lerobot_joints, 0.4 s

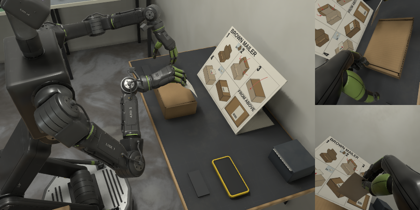R joints 31 16 -55 120 -47 -80 61, 526 -62 191, 82 -11 -57, 56 -9 82, 0, tips 15 43 124, 21 54 125, 5 53 125, -12 49 121, -28 51 109. L joints 67 37 -53 82 81 -82 -12, 544 163 135, -18 2 -98, -62 78 13, 72, tips 15 -3 125, 21 -90 126, 4 -90 126, -13 -91 122, -28 -91 109. Torso joints 388. Base. Camera 98 -791 897, 28 64 -71, 92 -40 0
{"right_j1.pos": 30.9, "right_j2.pos": 16.1, "right_j3.pos": -55.5, "right_j4.pos": 120.0, "right_j5.pos": -47.2, "right_j6.pos": -79.8, "right_j7.pos": 60.9, "right_grip.pos": 0, "right_thumb_x.pos": 15.5, "right_thumb_y.pos": 43.0, "right_thumb_z.pos": 123.8, "right_index_x.pos": 21.4, "right_index_y.pos": 53.8, "right_index_z.pos": 124.8, "right_middle_x.pos": 4.7, "right_middle_y.pos": 53.4, "right_middle_z.pos": 124.9, "right_ring_x.pos": -12.3, "right_ring_y.pos": 49.4, "right_ring_z.pos": 121.0, "right_little_x.pos": -28.0, "right_little_y.pos": 51.0, "right_little_z.pos": 109.5, "left_j1.pos": 66.9, "left_j2.pos": 36.8, "left_j3.pos": -52.7, "left_j4.pos": 82.5, "left_j5.pos": 81.1, "left_j6.pos": -82.0, "left_j7.pos": -11.6, "left_grip.pos": 75, "left_thumb_x.pos": 15.0, "left_thumb_y.pos": -3.1, "left_thumb_z.pos": 124.8, "left_index_x.pos": 21.3, "left_index_y.pos": -90.0, "left_index_z.pos": 125.6, "left_middle_x.pos": 3.7, "left_middle_y.pos": -90.0, "left_middle_z.pos": 125.6, "left_ring_x.pos": -12.6, "left_ring_y.pos": -91.2, "left_ring_z.pos": 121.6, "left_little_x.pos": -27.7, "left_little_y.pos": -91.0, "left_little_z.pos": 108.6, "t1.pos": 388.3, "forward.pos": 0.0, "left.pos": 0.0, "turn_left.pos": 0.0}

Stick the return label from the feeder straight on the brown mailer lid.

{"right_j1.pos": 31.1, "right_j2.pos": 2.5, "right_j3.pos": -63.4, "right_j4.pos": 114.0, "right_j5.pos": -56.3, "right_j6.pos": -87.1, "right_j7.pos": 58.7, "right_grip.pos": 0, "right_thumb_x.pos": 16.5, "right_thumb_y.pos": 55.1, "right_thumb_z.pos": 119.8, "right_index_x.pos": 20.6, "right_index_y.pos": 45.2, "right_index_z.pos": 121.2, "right_middle_x.pos": 4.8, "right_middle_y.pos": 47.0, "right_middle_z.pos": 121.9, "right_ring_x.pos": -12.3, "right_ring_y.pos": 48.4, "right_ring_z.pos": 121.0, "right_little_x.pos": -27.9, "right_little_y.pos": 51.0, "right_little_z.pos": 109.5, "left_j1.pos": 66.9, "left_j2.pos": 36.8, "left_j3.pos": -52.7, "left_j4.pos": 82.5, "left_j5.pos": 81.0, "left_j6.pos": -82.0, "left_j7.pos": -11.6, "left_grip.pos": 75, "left_thumb_x.pos": 15.1, "left_thumb_y.pos": -3.0, "left_thumb_z.pos": 124.8, "left_index_x.pos": 21.3, "left_index_y.pos": -90.1, "left_index_z.pos": 125.6, "left_middle_x.pos": 3.6, "left_middle_y.pos": -89.9, "left_middle_z.pos": 125.5, "left_ring_x.pos": -12.6, "left_ring_y.pos": -91.5, "left_ring_z.pos": 121.6, "left_little_x.pos": -27.8, "left_little_y.pos": -91.8, "left_little_z.pos": 108.5, "t1.pos": 388.8, "forward.pos": 0.0, "left.pos": 0.0, "turn_left.pos": 0.0}
